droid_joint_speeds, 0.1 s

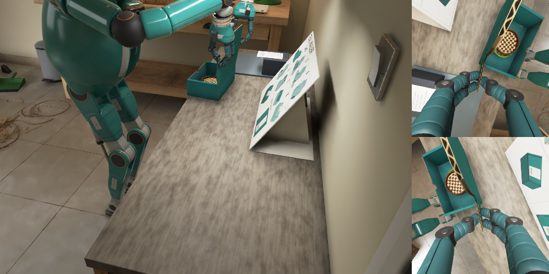R joints 77 48 -48 85 -92 94 -106, 526 -134 974, -1 25 -97, 91 -39 -12, 0, tips 0 -8 145, 12 6 146, -12 9 146. L joints 91 48 -70 73 -78 84 -122, 552 130 971, -6 -23 -97, -97 -23 11, 0, tips 0 6 145, 12 -8 146, -12 -10 147. Torso joints 476. Base. Camera 721 -1191 1383, -18 80 -57, 97 24 2

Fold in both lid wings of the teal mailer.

[-0.08, 0.13, 0.01, 0.55, -0.27, -0.16, 1.34, 1.00, 0.000, 0.000, 0.000, 0.000, 0.000, 0.000, 0.000, 0.000, 0.000, 0.04, 0.34, -0.14, 0.79, -0.22, -0.43, 1.55, 1.00, 0.000, 0.000, 0.000, 0.000, 0.000, 0.000, 0.000, 0.000, 0.000, -0.004, 0.000, 0.000, 0.00]
